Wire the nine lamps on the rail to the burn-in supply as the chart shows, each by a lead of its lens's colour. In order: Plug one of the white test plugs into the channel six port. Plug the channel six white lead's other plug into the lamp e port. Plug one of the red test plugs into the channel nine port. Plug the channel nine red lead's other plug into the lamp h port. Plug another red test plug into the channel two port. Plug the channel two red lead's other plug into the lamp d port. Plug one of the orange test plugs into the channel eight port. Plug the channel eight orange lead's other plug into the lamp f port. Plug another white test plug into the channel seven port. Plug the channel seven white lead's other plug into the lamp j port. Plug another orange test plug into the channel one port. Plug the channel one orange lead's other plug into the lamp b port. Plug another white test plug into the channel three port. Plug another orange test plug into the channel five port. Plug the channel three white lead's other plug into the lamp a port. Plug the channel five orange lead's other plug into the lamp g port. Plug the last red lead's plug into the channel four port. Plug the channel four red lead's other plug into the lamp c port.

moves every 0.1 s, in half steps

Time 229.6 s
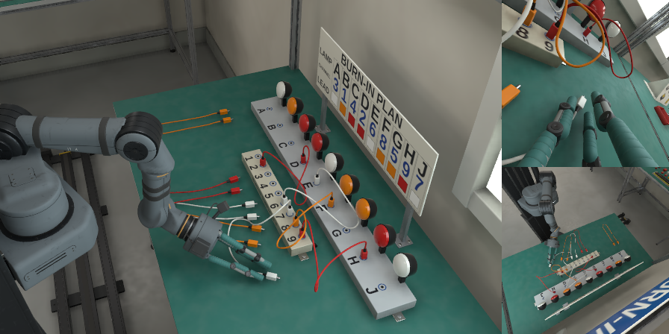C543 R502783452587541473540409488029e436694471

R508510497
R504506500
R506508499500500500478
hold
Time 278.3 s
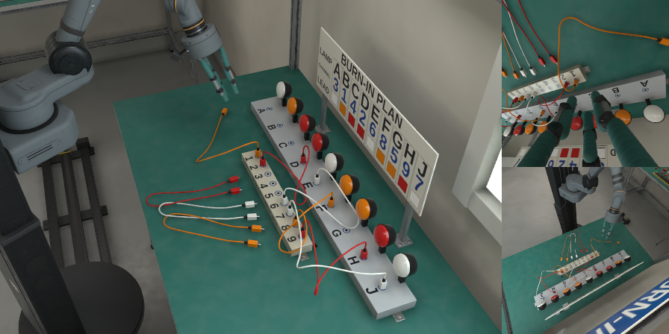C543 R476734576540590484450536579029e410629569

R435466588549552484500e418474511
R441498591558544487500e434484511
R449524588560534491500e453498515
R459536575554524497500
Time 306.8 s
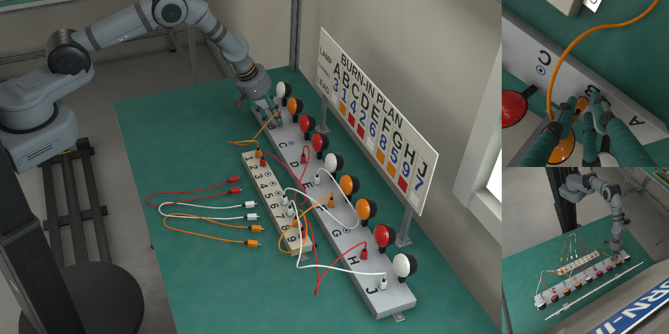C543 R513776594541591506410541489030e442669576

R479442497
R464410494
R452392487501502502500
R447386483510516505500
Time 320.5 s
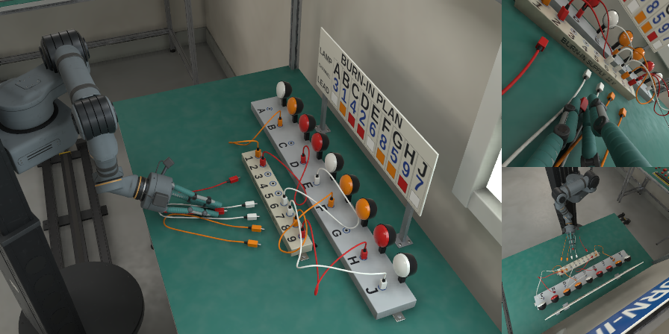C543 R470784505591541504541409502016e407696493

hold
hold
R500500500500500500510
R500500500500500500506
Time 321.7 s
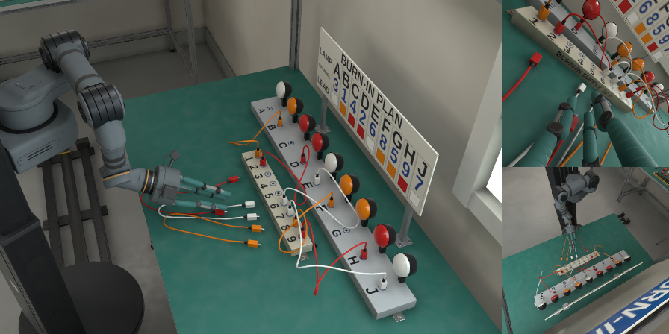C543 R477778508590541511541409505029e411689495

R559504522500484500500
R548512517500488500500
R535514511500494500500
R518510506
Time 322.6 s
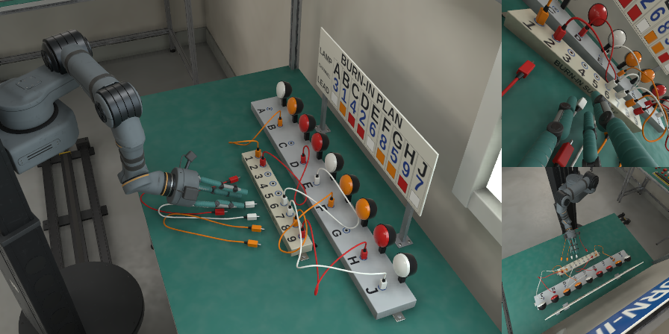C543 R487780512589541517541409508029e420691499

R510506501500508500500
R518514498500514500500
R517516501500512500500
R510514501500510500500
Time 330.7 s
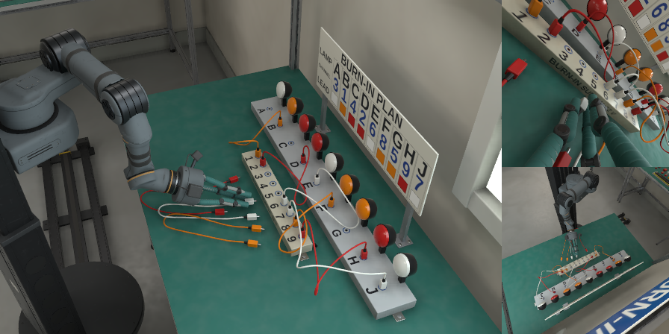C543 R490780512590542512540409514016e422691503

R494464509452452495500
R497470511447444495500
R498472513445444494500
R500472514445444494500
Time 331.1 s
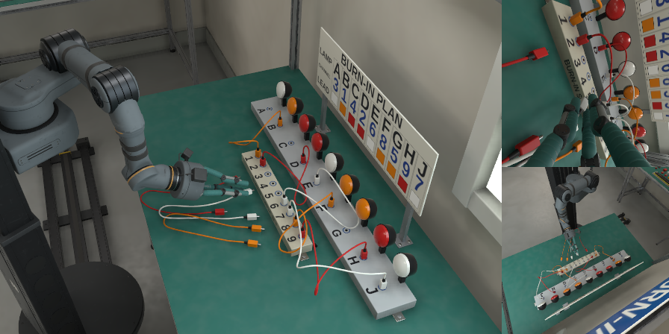C543 R489773514584547529522423560016e419681502

R502474518445444494500
R503476520443446495500
R505478520443446495500
R507480522446446496500
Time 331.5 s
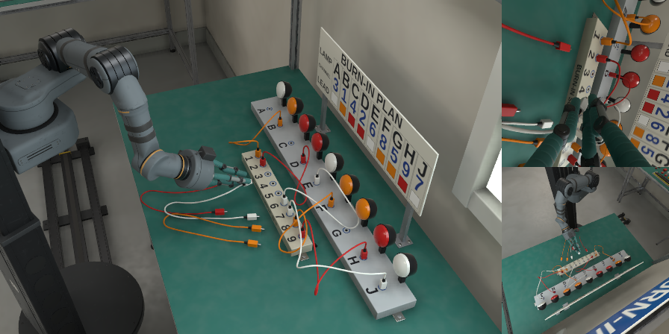C543 R489768518571559539488456589016e420671507

R508482524446444496500
R509484525446446496500
R509486525446446496500
R510488524446446496500
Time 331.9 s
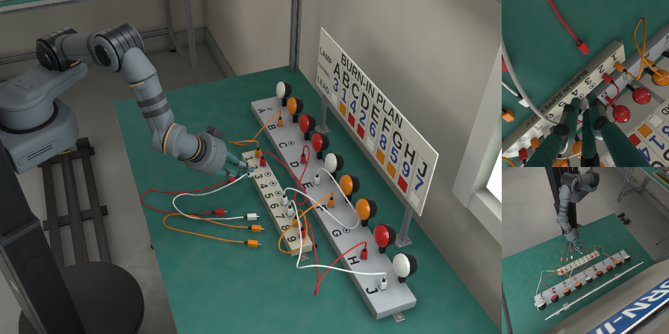C543 R491764523556573538450494586016e423662516

R513492525445444494500
R516494525445444494500
R514496527446444496500
R516498525446446496500
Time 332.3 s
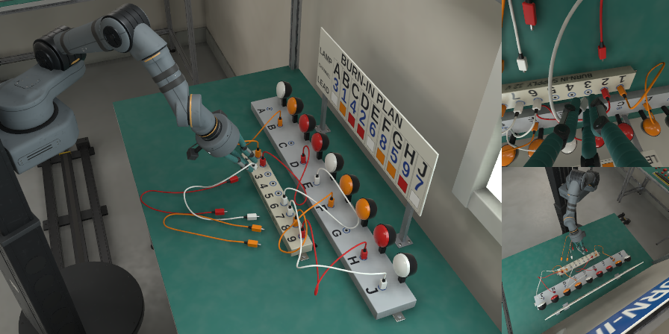C543 R494763529545585527419526553016e426657528

R518502524445446494500
R518510524445446494500
R519518523447448495500
R519532519462462495500
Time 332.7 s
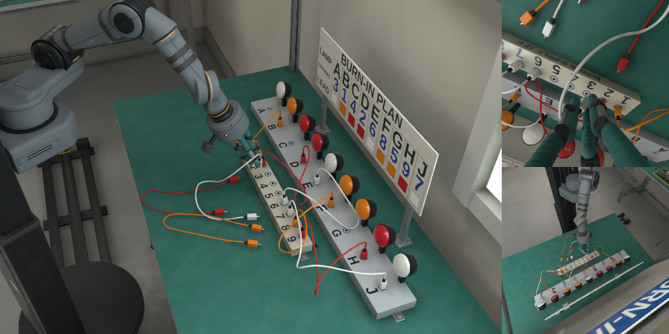C543 R498765534541591508409541502016e429656540

R518544514477478498500
R512532509490490499500
R509510504
R509498504
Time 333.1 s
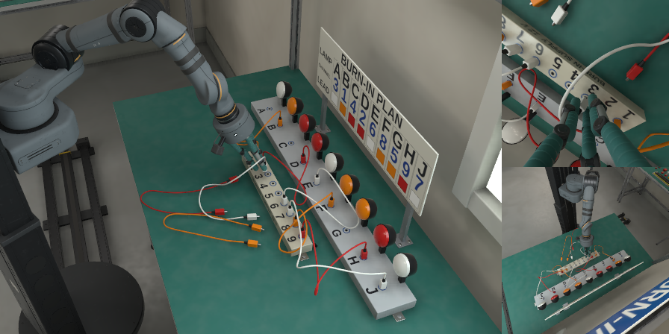C543 R501771536541591502410541488016e432660544

R509498504
R509500504
R507500503
R503500501
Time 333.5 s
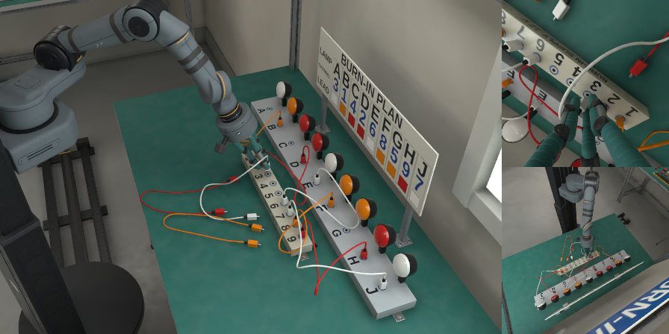C543 R503771537541591503410541488016e434660544

hold
hold
hold
R501508502
R502514503
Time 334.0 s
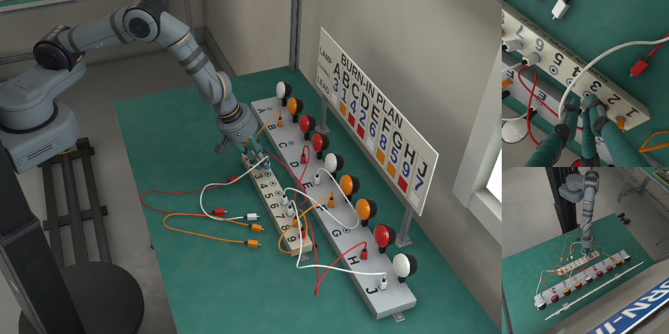C543 R503772537541591503409541488016e434661544

R502514503
R501510502
R500508500
R500510500
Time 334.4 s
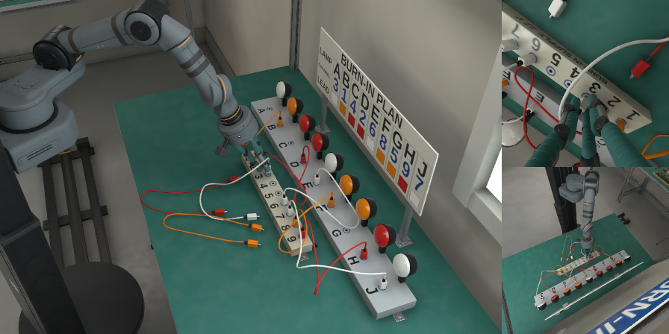C543 R503774537541591503410541488016e435663544

R498516501
R498518501
R498520501
R498522501
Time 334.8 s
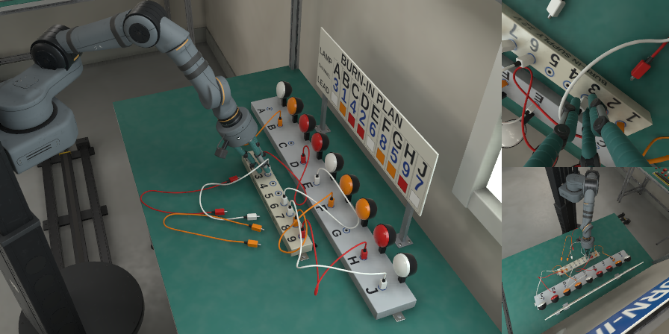C543 R503775537542591503410542488016e434665544

hold
hold
hold
hold
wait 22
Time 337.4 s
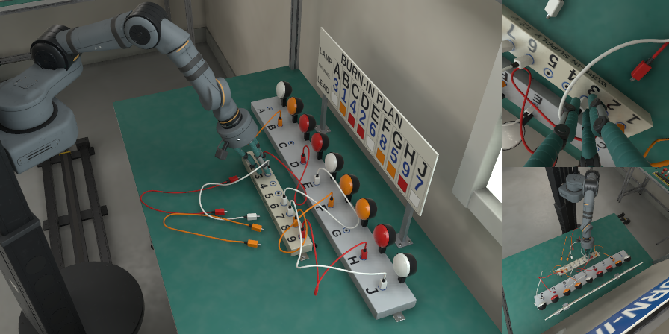C543 R503776537542591503410542488016e434666544

hold
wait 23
R498506501
R498500501499500503513
R498498501
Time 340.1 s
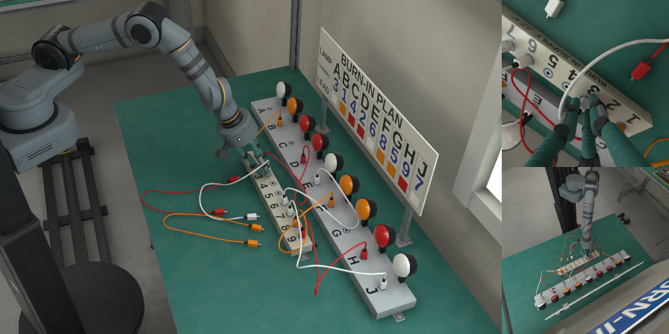C543 R503776537541591503410541488019e434665544

hold
hold
hold
hold
R500496500
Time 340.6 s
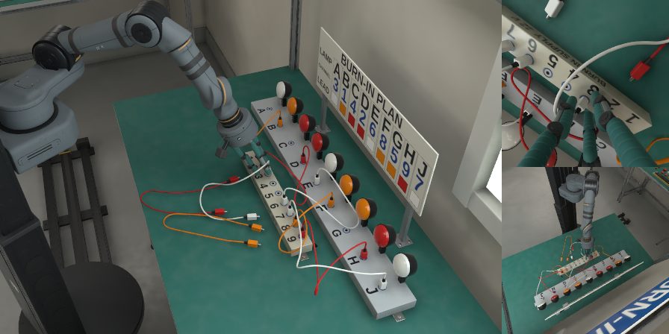C543 R503776537541591503410541488029e435665544

R490472499
R477444498e478442499
R465414493509508499500
R459402490519518500500
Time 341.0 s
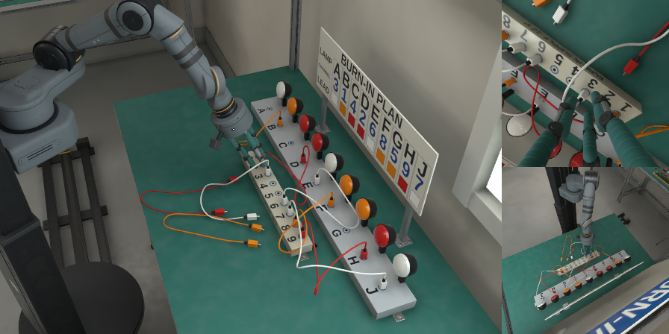C543 R499765537542591504410542491029e429654544

R462416488535534499500
R470440486549546500500
R478458483556552498500
R479466478558554499500
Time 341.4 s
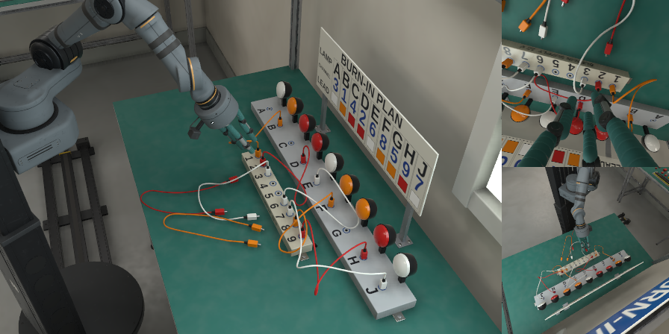C543 R492750534547586518414540533029e418646538

R480476472558554499500
R484484463557556497500
R486500459557554497500
R490510457557554497500
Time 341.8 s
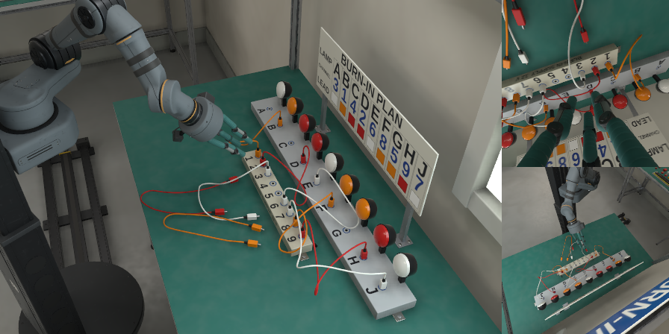C543 R488746527559574531438517577029e413648527

R495518458554554497500
R498524459554554497500
R500526462556554498500
R501528464556554498500
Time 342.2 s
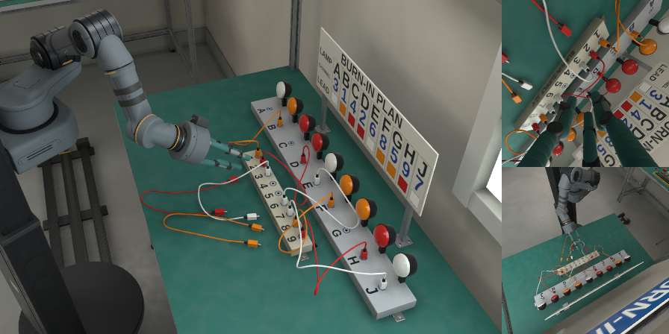C543 R488751518574559532475480595029e411657516

R502532466554556497500
R502532468554556497500e509550466
R502534468554554497500e509550473
R505534466556554498500e510550482
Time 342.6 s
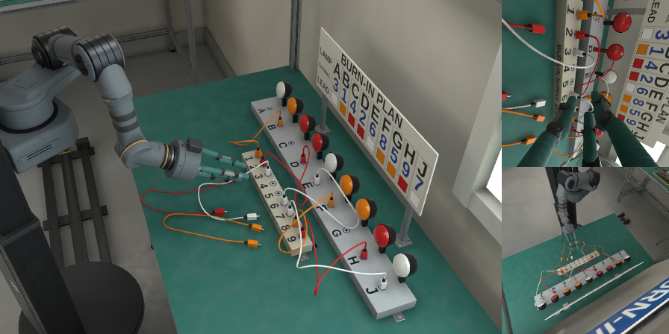C543 R488757510587546520512442581029e413668508

R504536469556556498500e513548494
R505536471553556498500e523544500
R505538474553556498500e529544505
R507538470556556498500e531540512
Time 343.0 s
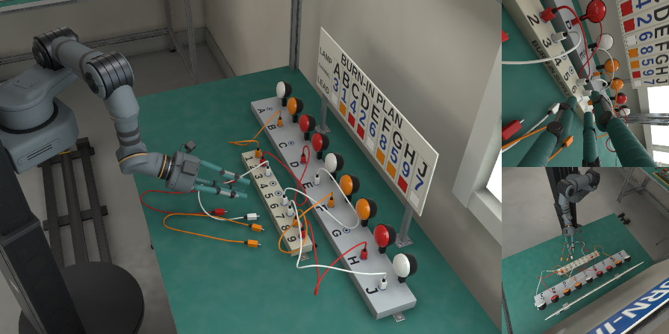C543 R489765503592540500536416540029e417678508

R508544467556556498500
R508550464550552497500
R508556464534536498500
R508554464516516499500
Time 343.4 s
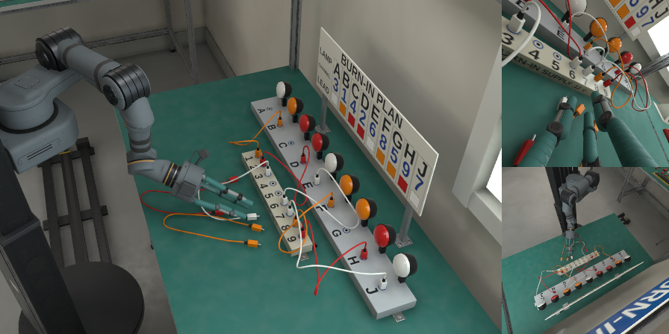C543 R491776496589541482540409494029e424687509

R504532476506506501500
R500510493
hold
hold
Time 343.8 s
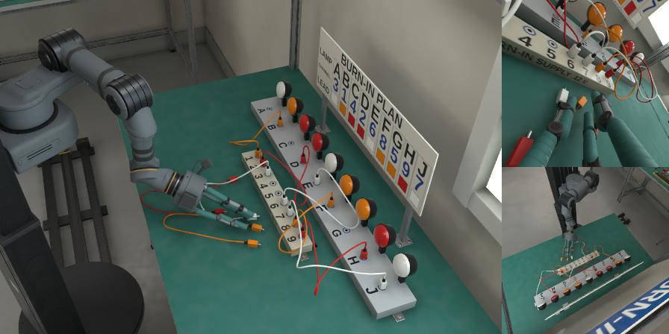C543 R491780492589542480540409490029e425691507

R509502499500504500500
R515502498500510500500
R513506499500516500500
R511510498500518500500
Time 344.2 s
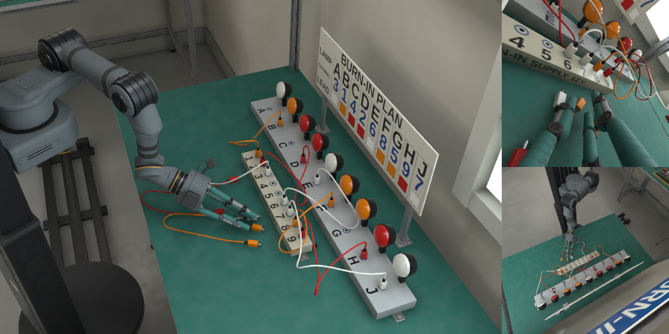C543 R494781492587542475540409488029e428692511

R509512499500514500500
R509512499498510501500
R508510497498506501500
R506510499500502500478
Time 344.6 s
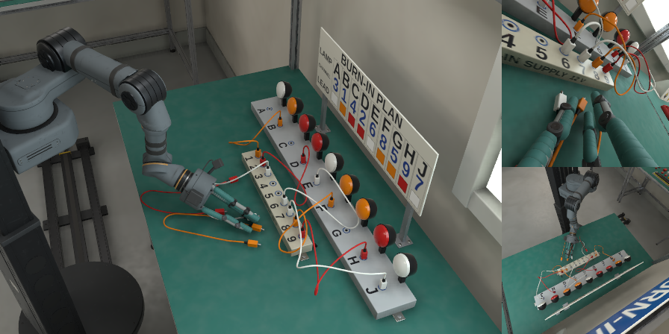C543 R495783491585541468539409485029e432694516

R504508500
hold
R500504500
hold
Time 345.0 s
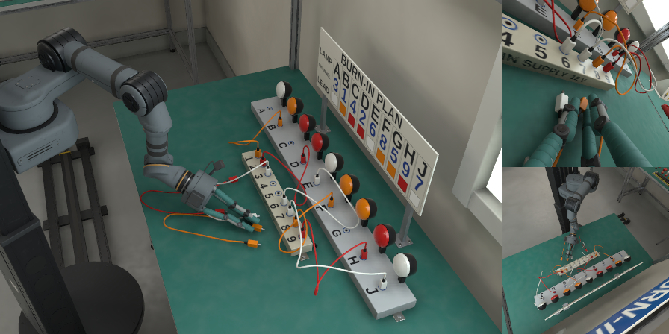C543 R496784491585541468538409485017e432695516

hold
hold
hold
hold
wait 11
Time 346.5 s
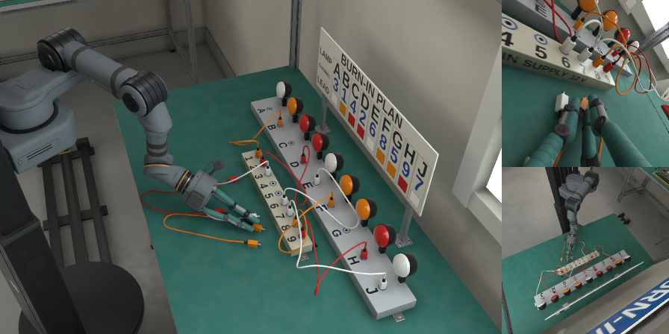C543 R496784491585541468538409485017e432695516

hold
hold
hold
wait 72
R501480502495492508500
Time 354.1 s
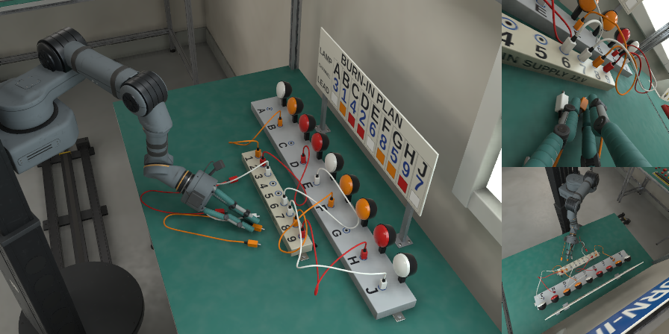C543 R496784491585541468538409485017e432695516

R505458504492478517500
R509450506488460526500
R508454509483444534500
R509460511480434536500
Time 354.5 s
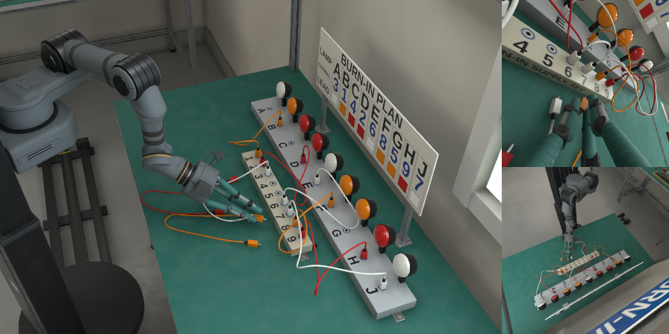C543 R498775493583554486555417506017e430677509

R508464514477432535500
R510468515475430532500
R509468518476430529500
R510472520474430526500
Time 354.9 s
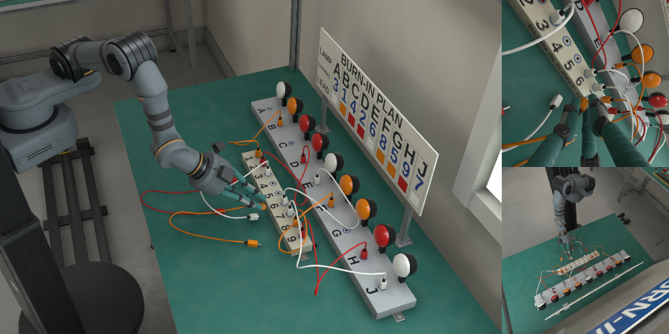C543 R500768497567573513559436549016e433660503

R511474521470430521500
R513476525468430517500
R514478529466432514500
R515480531461434513500
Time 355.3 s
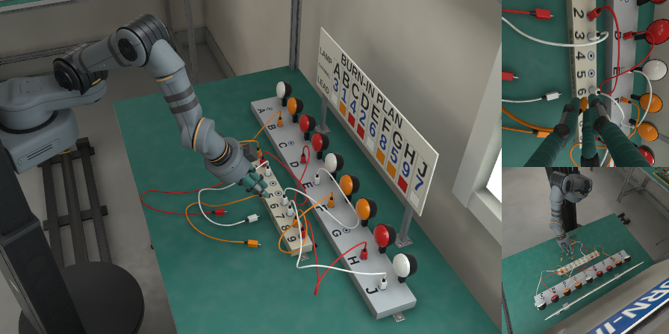C543 R502763503546586524531460586016e440651503

R517484534457436510500
R515490535456440509500
R515494535455444507500
R514496534457450506500
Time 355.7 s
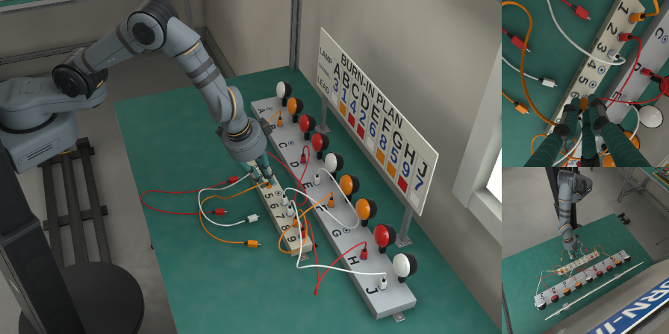C543 R505760510530595511489492599016e445647514

R513500532457456506500
R512506528457460506500
R511512526457464506500
R510518524455464507500
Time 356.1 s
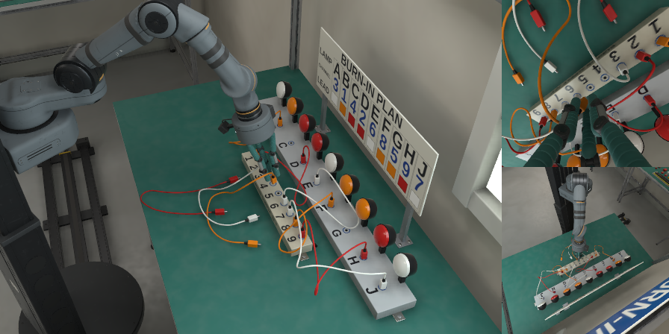C543 R508761516526596490459520589016e447649529

R512528523453466508500
R513542518464476506500
R512550511479488504500
R505536504491494501500
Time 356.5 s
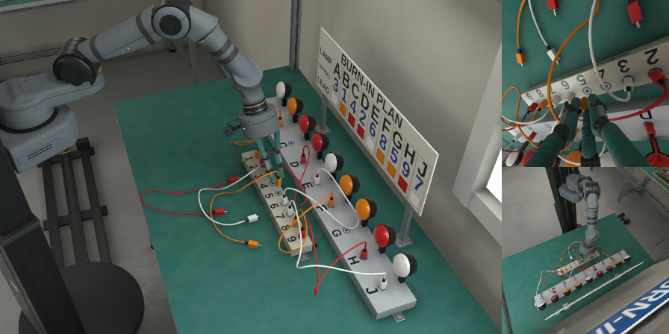C543 R511769520525592471443538572016e451660542

R499514498497498499500
hold
hold
hold
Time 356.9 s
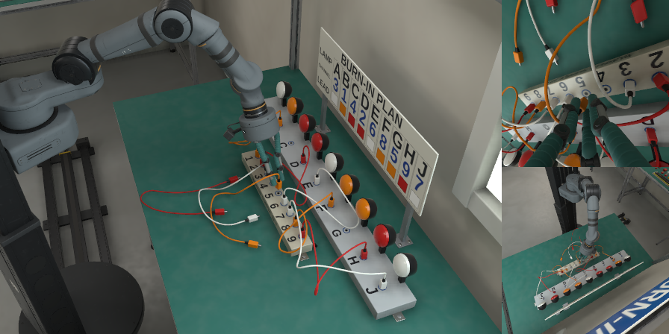C543 R511771520526592470442539571016e451661543

R500502500
hold
hold
R499506498
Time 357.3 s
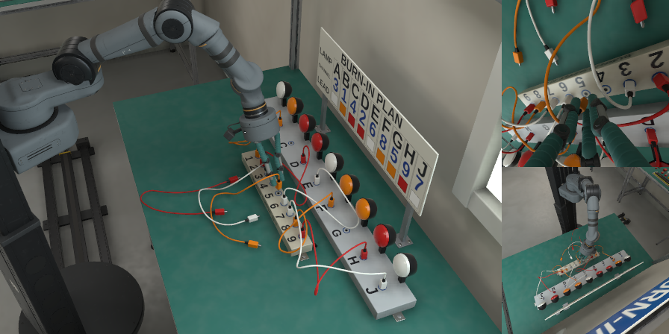C543 R511771520525592470442539571016e451661543

R499514498
R500514500
R501510502
R500510500
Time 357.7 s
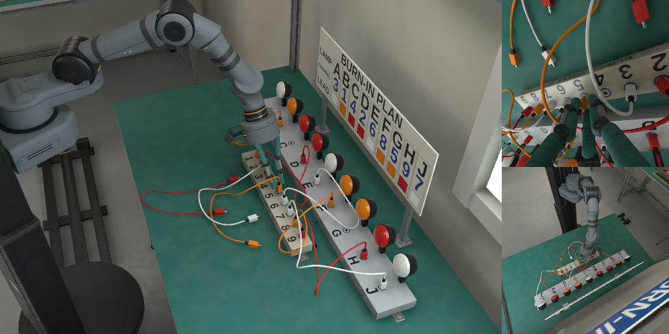C543 R511774520525592470442539571016e452663543

R500512500
R498514501
R498518501
R500520500
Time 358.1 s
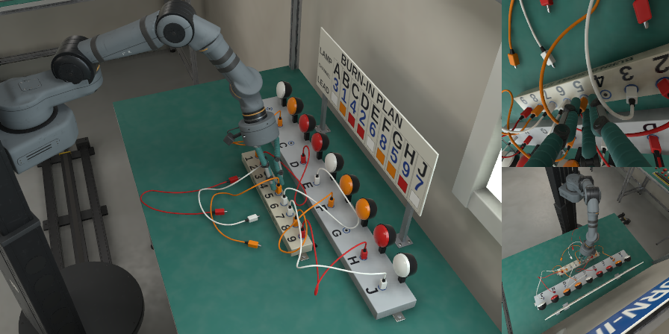C543 R511775520526591469442540571016e452664543

R500522500
R500522500
hold
R499514503
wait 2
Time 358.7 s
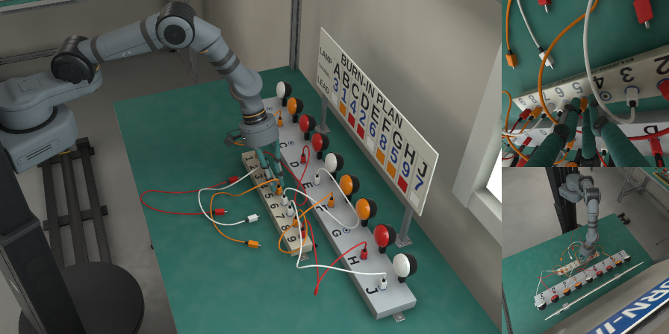C543 R511776520526592469443540571016e453665543

hold
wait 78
R499506503
R499500503501500502513
R499498503
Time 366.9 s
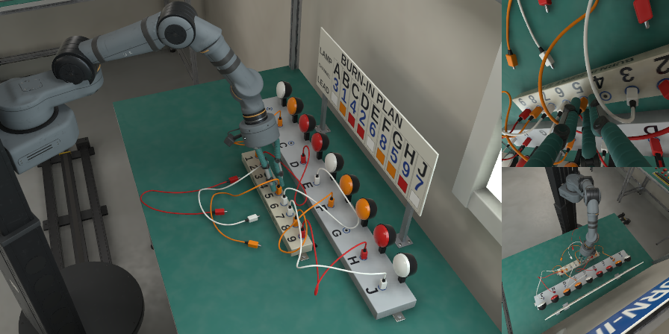C543 R511776520526592469442540571018e453665543

hold
hold
hold
hold
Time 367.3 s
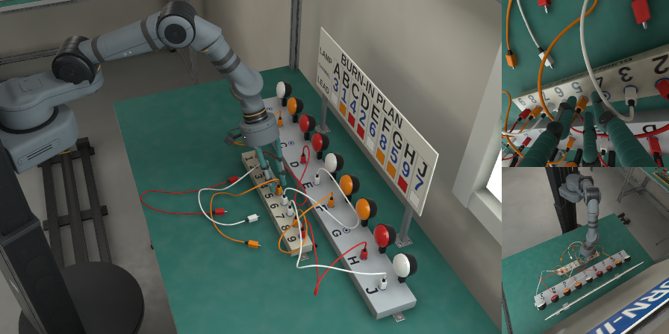C543 R511776520525592470442539572030e453665543

R498496501
R493470507
R484440517
R474404526
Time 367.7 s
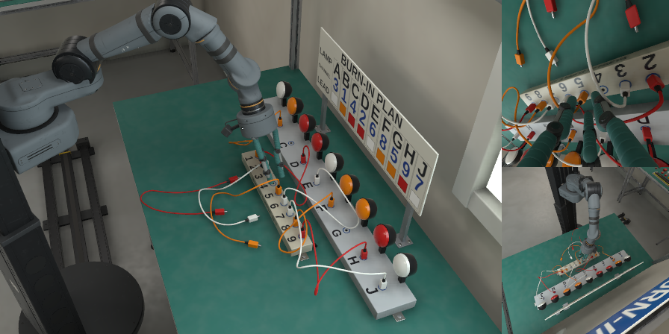C543 R510769522526592470442540571030e450659544

R468382532504502500500
R464378529520512497500
R461384517536524497500
R459400502551534494500
